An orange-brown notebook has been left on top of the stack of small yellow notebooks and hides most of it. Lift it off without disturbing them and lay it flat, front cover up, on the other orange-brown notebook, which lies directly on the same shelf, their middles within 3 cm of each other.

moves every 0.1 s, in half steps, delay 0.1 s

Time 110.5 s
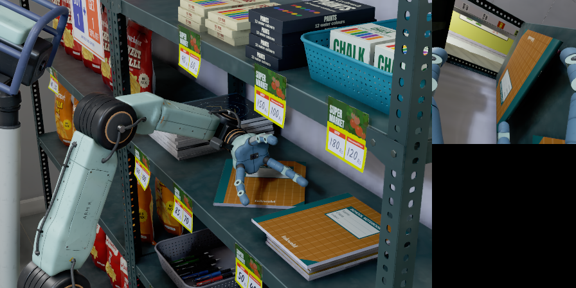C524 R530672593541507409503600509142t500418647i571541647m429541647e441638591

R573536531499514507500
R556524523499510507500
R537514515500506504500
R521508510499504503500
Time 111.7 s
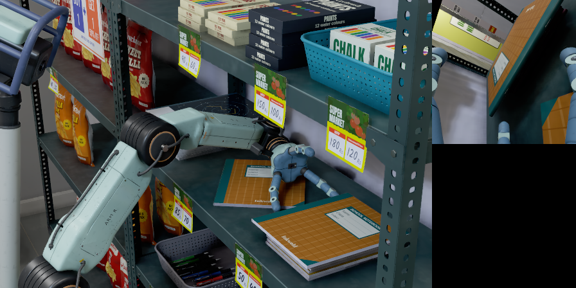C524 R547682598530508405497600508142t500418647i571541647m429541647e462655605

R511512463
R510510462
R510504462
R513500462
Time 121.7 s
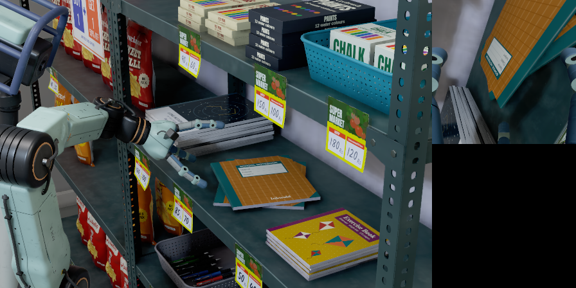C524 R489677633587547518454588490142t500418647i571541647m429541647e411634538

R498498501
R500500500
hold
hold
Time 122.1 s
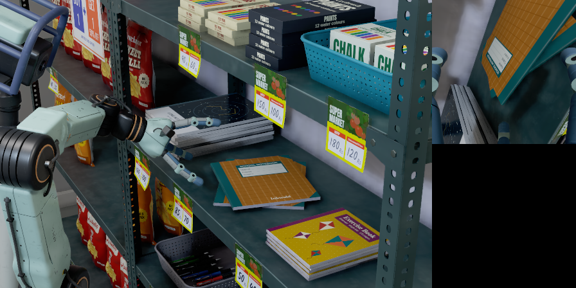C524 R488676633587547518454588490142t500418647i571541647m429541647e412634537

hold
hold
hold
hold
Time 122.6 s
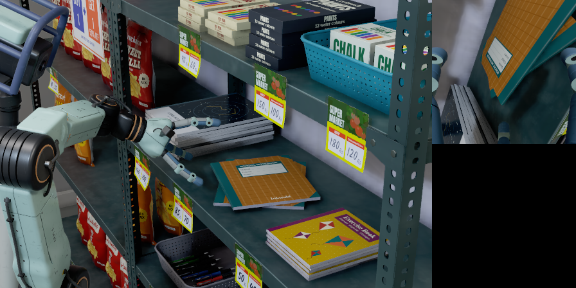C524 R488676632587547518454588490142t500418647i571541647m429541647e412634537

done
